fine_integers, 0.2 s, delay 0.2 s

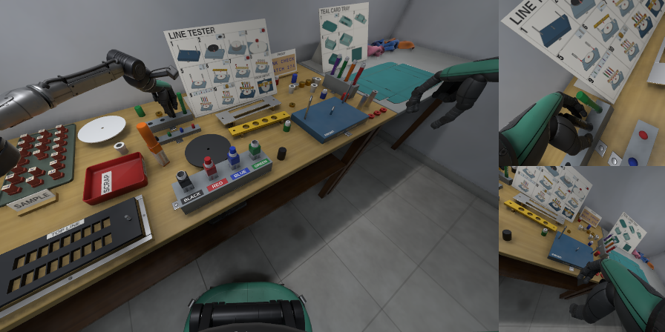R 492 -423 200, 0 0 -100, 98 20 0, 47, tips 15 16 125, 24 77 125, 6 78 125, -9 41 66, -21 39 60. L 744 278 59, 0 0 -100, -100 0 0, 32, tips 15 -23 124, 23 -70 125, 7 -70 125, -10 -40 66, -21 -39 60. Base. Camera 169 -3 425, 62 -2 -78, -3 -100 1
49162,-42258,20037,-19833,-24315,17,4690,1473,1568,12473,2424,7734,12544,641,7783,12549,-944,4056,6638,-2119,3883,5974,74384,27751,5927,22242,-22163,-21,3231,1545,-2292,12419,2330,-7020,12518,674,-7026,12496,-961,-4036,6568,-2099,-3875,6002,0,0,0

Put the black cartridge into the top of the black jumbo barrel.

49145,-42261,20042,-19835,-24316,15,4666,1481,1529,12475,2432,7727,12539,637,7725,12541,-946,4064,6650,-2100,3883,5977,74335,27830,5370,22249,-22164,-9,3235,1541,-2272,12405,2327,-7025,12516,671,-7030,12493,-964,-4041,6531,-2076,-3867,6007,-3,-1,0
